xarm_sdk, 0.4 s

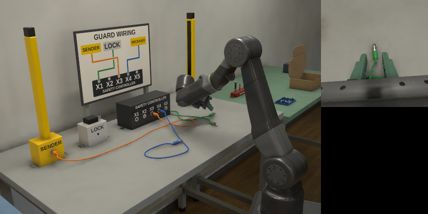R 454 -379 54, -25 -71 -66, -94 34 0, 29. Base. Camera 4 1111 569, 41 -86 -31, -91 -42 -3
arm.set_servo_cartesian([454.2, -379.5, 54.0, -179.9, -48.6, -109.9])
arm.set_gripper_position(226)
base.move(0.0, 0.0, 0.0)

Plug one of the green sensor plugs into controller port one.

arm.set_servo_cartesian([445.1, -399.7, 22.3, -179.9, -48.6, -109.8])
base.move(-0.2, 0.1, 0.0)
